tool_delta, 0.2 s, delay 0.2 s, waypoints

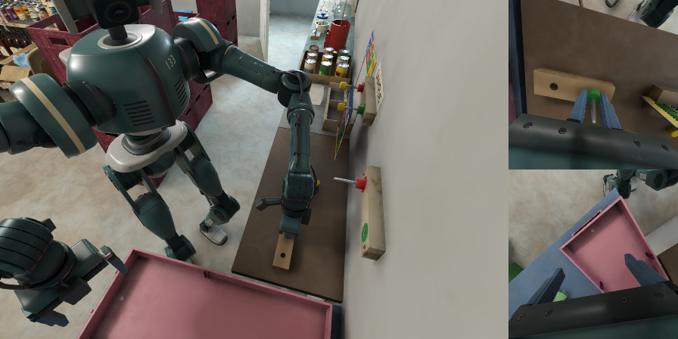R -313 524 140, 0 100 0, 65 0 76, 110. L 96 665 344, -1 100 1, 27 0 96, 22. Base. Camera 706, 0 76 65, 100 0 0

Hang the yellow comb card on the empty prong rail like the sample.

R500500500 L500500491500499500478 B500500500
